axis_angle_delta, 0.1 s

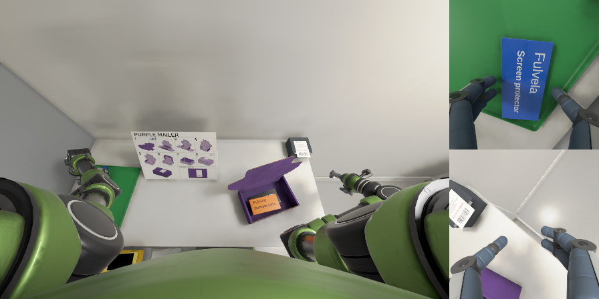R 352 -549 154, 35 -15 -93, -71 -68 -16, 54, tips 0 -36 145, 12 35 147, -12 35 147. L 420 728 26, 0 -2 -100, -29 96 -2, 90, tips 0 54 146, 12 -53 147, -12 -53 147. Base. Head 0 60. Camera 100 1 906, 50 0 -87, 0 -100 0

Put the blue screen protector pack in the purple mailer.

right position: 0.0 0.0 0.0; gripper: 5.4; thumb: 0.0 0.0 0.0; index: 0.0 0.0 0.0; middle: 0.0 0.1 0.0
left position: 0.0 0.0 -1.0; rotation: 0.70 -0.55 -0.46 0.1; gripper: 9.0; thumb: 0.0 0.0 0.0; index: 0.0 0.0 0.0; middle: 0.0 0.0 0.0
base: 0.0 0.0 0.0
